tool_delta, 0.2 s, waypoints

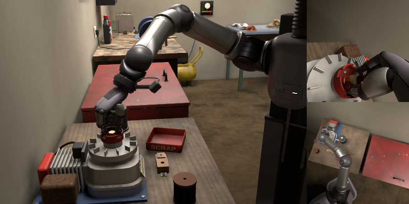R -118 346 707, 0 100 0, -85 0 -52, 7, tips 13 25 105, 13 52 106, 6 37 62, -8 34 55. Base. Camera 502, -1 35 94, 100 3 0

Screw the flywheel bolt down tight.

R500500500500500500493t502518493i503482492m500500498r500500498 B500500500
